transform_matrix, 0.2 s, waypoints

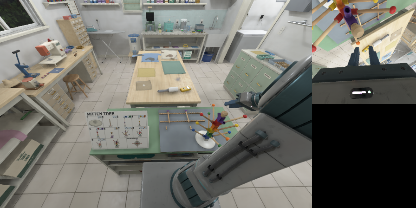R 392 -256 1192, 55 29 -79, 13 90 42, 24. Base. Camera 4 150 1605, 69 -1 -72, -1 -100 0
matrix: -0.827 0.126 0.548 0.392 0.328 0.899 0.289 -0.256 -0.456 0.419 -0.785 1.192; gripper: 0.024
base: 0.000 0.000 0.000

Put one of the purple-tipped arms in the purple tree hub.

matrix: -0.936 0.069 0.344 0.441 0.175 0.942 0.287 -0.226 -0.304 0.329 -0.894 1.170
